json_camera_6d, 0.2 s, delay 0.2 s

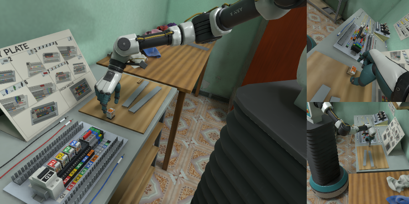R -168 14 767, -11 81 57, -43 48 -76, 39, tips 15 10 124, 16 84 125, 6 43 74, -10 40 66, -22 39 59. Base. Camera 1322, 11 -81 -57
{"arm": {"position": [-0.168, 0.014, 0.767], "rotation": [0.895, 0.330, -0.301, -0.434, 0.481, -0.762], "gripper": 0.039, "thumb": [0.015, 0.010, 0.124], "index": [0.016, 0.084, 0.125], "middle": [0.006, 0.043, 0.074], "ring": [-0.010, 0.040, 0.066], "little": [-0.022, 0.039, 0.059]}, "base": [0.000, 0.000, 0.000]}

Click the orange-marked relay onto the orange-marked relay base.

{"arm": {"position": [-0.170, 0.030, 0.778], "rotation": [0.890, 0.340, -0.303, -0.441, 0.474, -0.762], "gripper": 0.019, "thumb": [0.015, 0.023, 0.124], "index": [0.015, 0.069, 0.125], "middle": [0.006, 0.043, 0.074], "ring": [-0.010, 0.040, 0.065], "little": [-0.021, 0.039, 0.059]}, "base": [0.000, 0.000, 0.000]}
